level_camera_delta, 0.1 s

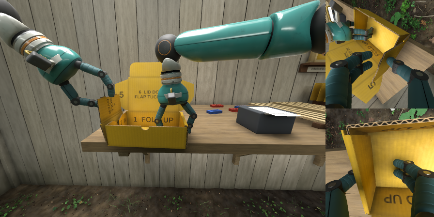R 43 150 325, 12 99 3, -99 12 7, 56, tips 0 -38 146, 12 34 146, -12 36 147. L -164 43 302, 65 71 29, -69 70 -16, 28, tips 0 23 146, 12 -22 146, -12 -22 146. Base. Head 3 14. Camera 174, 0 24 97, 100 0 0

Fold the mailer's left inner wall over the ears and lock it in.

R501513499500500496513t500499500i500516503m500511501 L461517504500500500501t500500500i500500500m500500500 B500500500
